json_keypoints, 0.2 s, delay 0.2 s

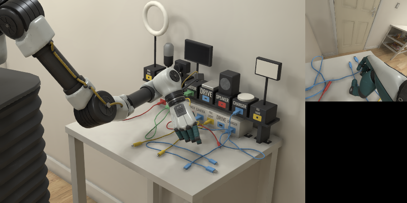R 350 -583 51, 20 -38 -90, -88 -48 0, 17, tips 17 24 107, 17 69 108, 6 44 74, -10 40 66, -21 39 59. Base. Camera -978 -1025 809, 83 38 -41, 42 -91 1
{"arm": {"points": [325.6, -537.7, 159.2, 366.4, -573.9, 50.7, 333.5, -591.7, 50.7], "thumb": [16.9, 24.1, 106.5], "index": [16.9, 69.4, 108.0], "middle": [6.5, 43.7, 74.5], "ring": [-9.5, 39.8, 65.8], "little": [-21.5, 39.5, 59.2]}, "base": [0.0, 0.0, 0.000]}

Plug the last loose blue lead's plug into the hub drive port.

{"arm": {"points": [282.6, -570.4, 148.2, 311.7, -614.5, 38.9, 275.2, -622.9, 38.9], "thumb": [16.6, 23.9, 106.8], "index": [16.7, 69.4, 108.0], "middle": [6.5, 43.7, 74.6], "ring": [-9.5, 39.9, 65.6], "little": [-21.2, 39.5, 58.6]}}
